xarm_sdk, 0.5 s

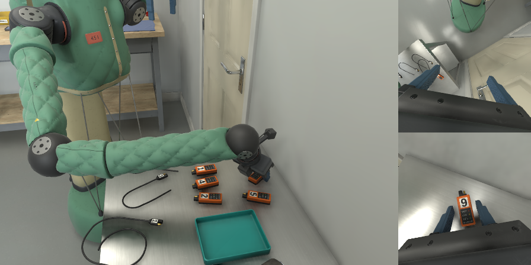R 944 -139 19, 8 52 -85, 99 -16 0, 50. L 442 50 395, 0 0 -100, 0 100 0, 110. Camera 1176 -825 629, -46 70 -55, 83 55 0
right.set_servo_cartesian([943.9, -139.2, 19.0, -179.7, -32.0, 80.9])
right.set_gripper_position(390)
left.set_servo_cartesian([441.9, 50.4, 394.8, 179.9, -0.1, -180.0])
left.set_gripper_position(850)

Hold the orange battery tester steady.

right.set_servo_cartesian([944.2, -139.4, 19.4, -179.8, -31.9, 80.9])
right.set_gripper_position(3)
left.set_servo_cartesian([441.8, 50.4, 394.8, 179.9, 0.0, -180.0])
